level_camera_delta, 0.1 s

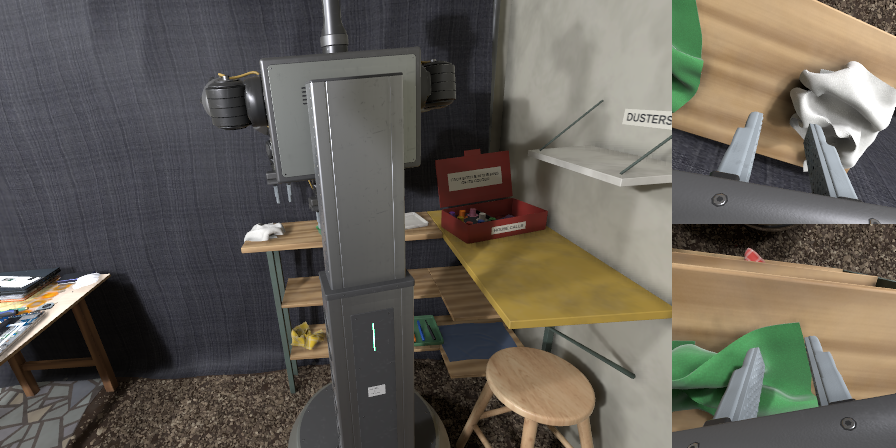R -83 497 1308, 0 100 -1, -94 0 -33, 36. L -249 396 1373, 0 100 -1, -99 0 -13, 37. Base. Camera 548, -3 36 93, 100 8 0

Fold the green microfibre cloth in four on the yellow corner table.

R497507500501499500500 L499505505501513500500 B500500500
